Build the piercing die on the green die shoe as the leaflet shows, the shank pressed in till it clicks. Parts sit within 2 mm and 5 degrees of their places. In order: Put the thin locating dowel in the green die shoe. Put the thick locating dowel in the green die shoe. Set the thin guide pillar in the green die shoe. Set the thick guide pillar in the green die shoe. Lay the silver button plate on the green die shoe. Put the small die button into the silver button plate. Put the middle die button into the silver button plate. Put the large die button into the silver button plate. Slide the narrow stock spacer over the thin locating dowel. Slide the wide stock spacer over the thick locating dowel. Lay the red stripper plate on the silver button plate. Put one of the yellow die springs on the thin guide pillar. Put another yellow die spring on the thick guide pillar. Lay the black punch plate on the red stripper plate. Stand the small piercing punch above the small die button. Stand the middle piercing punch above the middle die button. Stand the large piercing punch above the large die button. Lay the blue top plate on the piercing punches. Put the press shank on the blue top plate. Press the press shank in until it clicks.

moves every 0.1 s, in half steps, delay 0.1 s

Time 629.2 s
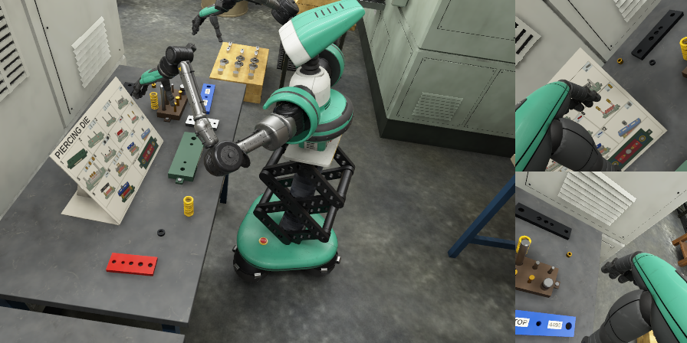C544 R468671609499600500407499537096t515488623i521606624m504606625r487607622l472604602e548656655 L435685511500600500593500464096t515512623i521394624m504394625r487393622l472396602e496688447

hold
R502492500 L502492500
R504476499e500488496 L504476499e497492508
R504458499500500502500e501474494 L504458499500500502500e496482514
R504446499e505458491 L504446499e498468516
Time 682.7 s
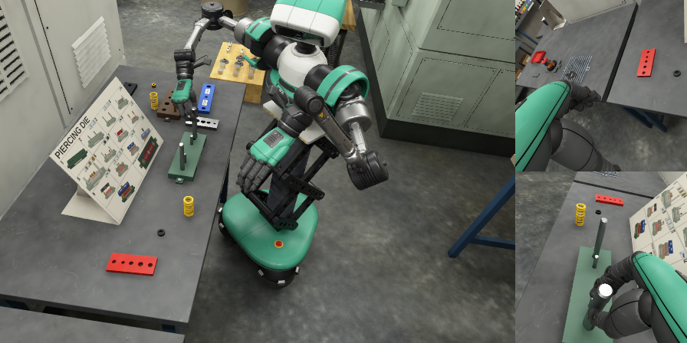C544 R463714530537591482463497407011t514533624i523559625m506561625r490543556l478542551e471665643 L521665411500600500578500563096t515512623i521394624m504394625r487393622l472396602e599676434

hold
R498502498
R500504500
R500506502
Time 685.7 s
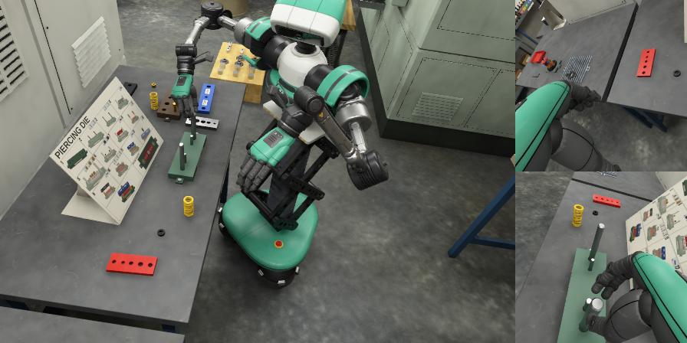C544 R462707529532594485463497407030t514524624i524569625m506570625r490542557l478541552e470665643 L521665411500600500578500563096t515512623i521394624m504394625r487393622l472396602e599676434

R500452500i500504500r500498507l501499506
R500470500t500499500m501501500
R502486500r500499504l501499504
Rr500500502l500500502
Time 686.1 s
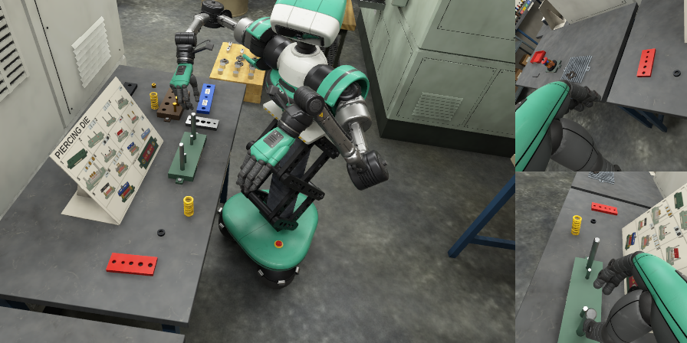C544 R463698529532593485463497407041t515519624i524575625m506575625r490540565l479539558e470663642 L521665411500600500578500563096t515512623i521394624m504394625r487393622l472396602e599676434

R500500500
Rl500500501
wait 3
R500502500
hold
R500500500
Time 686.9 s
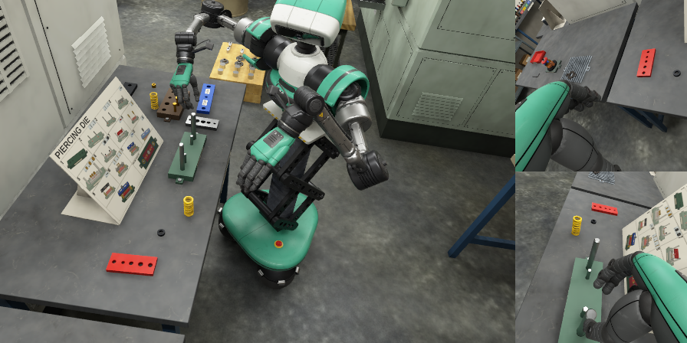C544 R463698529532593485463498407041t515519624i524575625m507575625r490540566l479539560e470663642 L521665411500600500578500563096t515512623i521394624m504394625r487393622l472396602e599676434

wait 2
B502502498
B507509493
B515519485
B524529478
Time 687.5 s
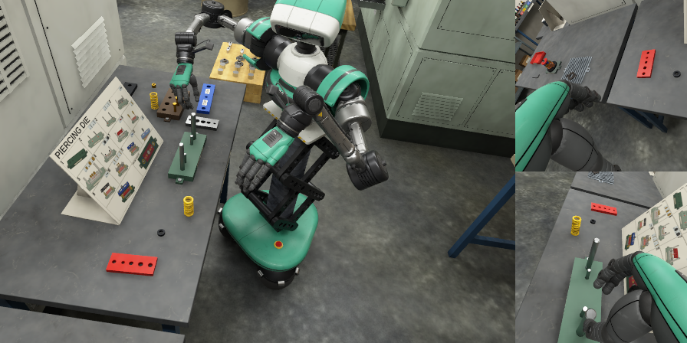C544 R462698529532593484462497408041t515519624i524575625m507575625r490540566l479539560e470663641 L520664411500600500578500562096t515512623i521394624m504394625r487393622l472396602e598676432

B531537472
B535543467
B538546463
B540547462
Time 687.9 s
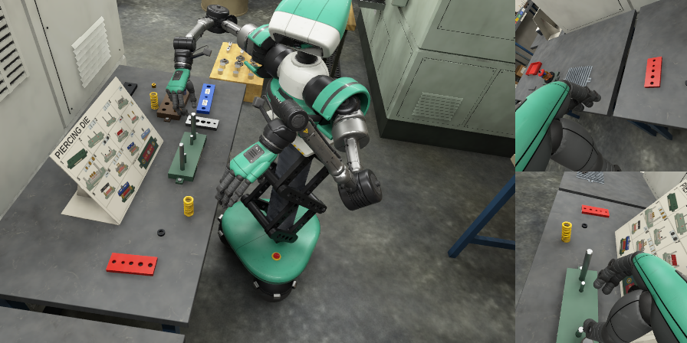C544 R460698517531593482455497411041t515519624i524575625m507575625r490540566l479539560e477663629 L507665395500600500583500556096t515512623i521394624m504394625r487393622l472396602e588676411

B539546463
B537543465
B533538469
B526532475
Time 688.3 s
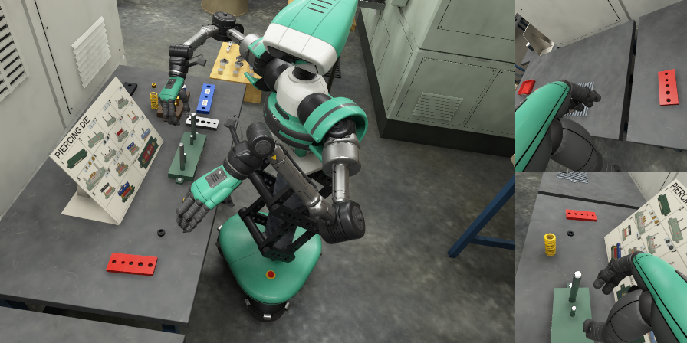C544 R455698503528593479445498416041t515519624i524575625m507575625r490540566l479539560e484663613 L489665376500600500589500546096t515512623i521394624m504394625r487393622l472396602e570676383

B519524482
B511514489
hold
hold
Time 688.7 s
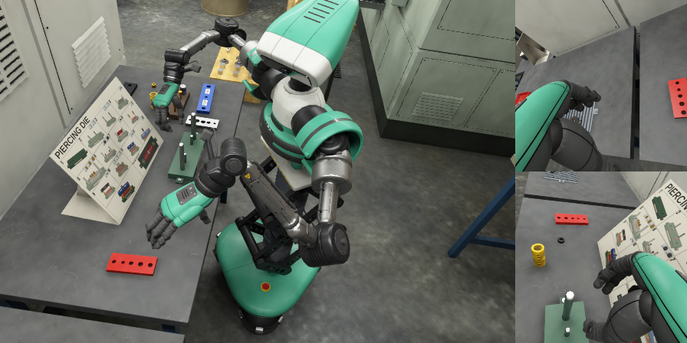C544 R451698495527594477440498420041t515519624i524575625m507575625r490540566l479539560e487663603 L477665366500600501591499541096t515512623i521394624m504394625r487393622l472396602e559676369

hold
hold
hold
B500500500
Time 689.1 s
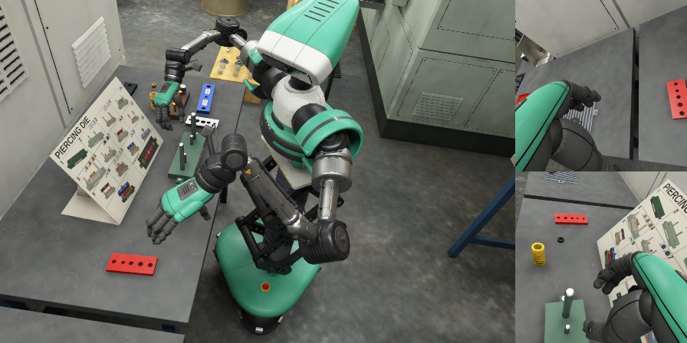C544 R452698497527593477440497420041t515519624i524575625m507575625r490540566l479539560e487663604 L478664368500600500591500541096t515512623i521394624m504394625r487393622l472396602e559676369

B497497503
B492490510
B487482518
B481475525
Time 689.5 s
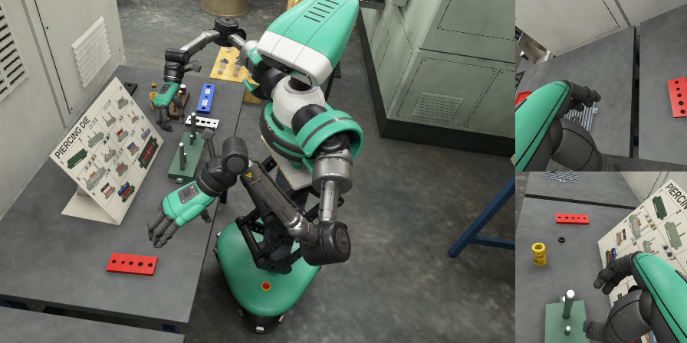C544 R452699496528593478442498419041t515519624i524575625m507575625r490540566l479539560e485663606 L481666368500600501591499542096t515512623i521394624m504394625r487393622l472396602e564676374

B477469531
B474465536
B472463539
B471462539
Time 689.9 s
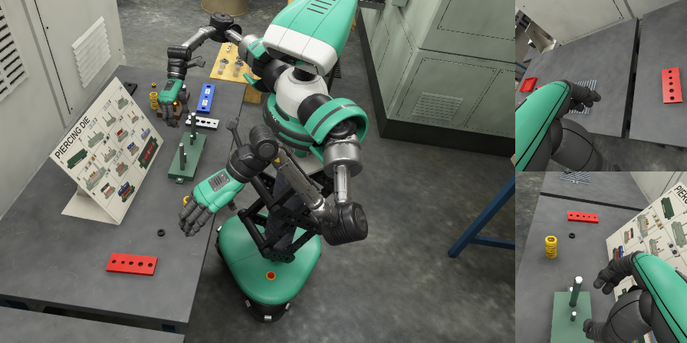C544 R456698503529593480449498414041t515519624i524575625m507575625r490540566l479539560e480663613 L495665377500600500587500550096t515512623i521394624m504394625r487393622l472396602e576676388

B473463538
B475466535
B478471530
B483477524
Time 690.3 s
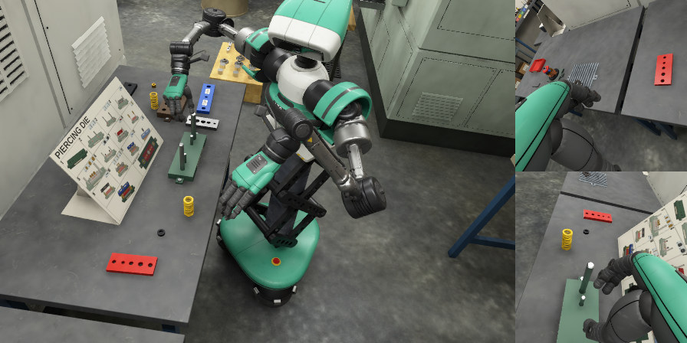C544 R460698511531593483459497409041t515519624i524575625m507575625r490540566l479539560e472663623 L513664391500600500581500559096t515512623i521394624m504394625r487393622l472396602e592676410

B488485517
B494493508
hold
hold
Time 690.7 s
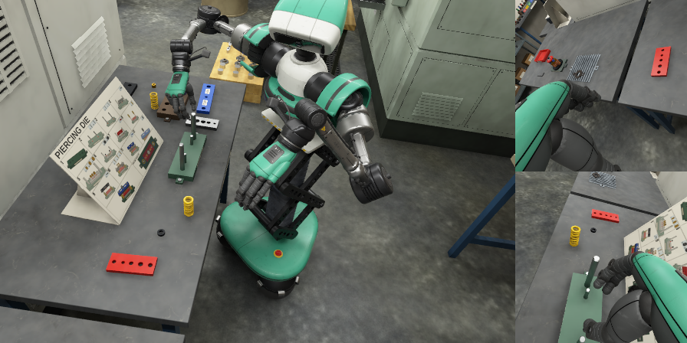C544 R461698515532593485464497407041t515519624i524575625m507575625r490540566l479539560e467663627 L521664398500600500577500563096t515512623i521394624m504394625r487393622l472396602e599676420

hold
hold
hold
R500488502500506500500t500496500i500504500m500504500
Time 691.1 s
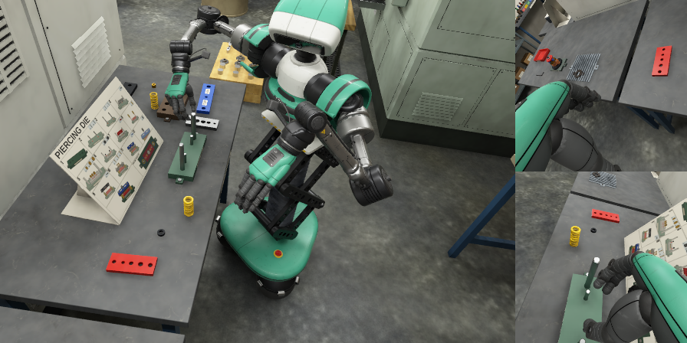C544 R461699514532593485464498407041t515519624i524575625m507575625r490540566l479539560e467663627 L520665396500600500577500563096t515512623i521394624m504394625r487393622l472396602e599676420

R498478500500512502500t500490500i500510500m500510500
R494478497502522502500t500485500i500515500m500514500
R490486497502530502500t500485500i500515500m500514500
R490492499502536502500
